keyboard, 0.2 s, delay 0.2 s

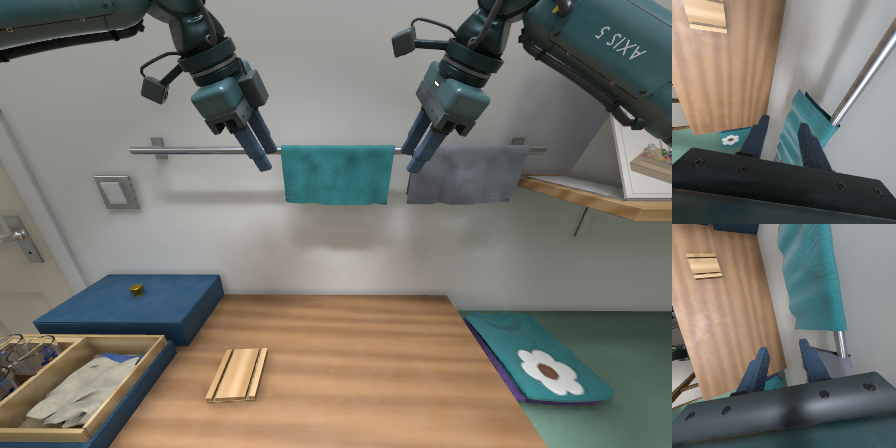R 129 38 393, -26 85 45, 0 -47 88, 42. L -119 35 397, 27 85 45, 0 -47 88, 41. Base. Head 0 22. Camera 466, 0 38 92, 100 0 0

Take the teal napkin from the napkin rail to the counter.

R> a4 r6 w7 L> d3 r7 w6
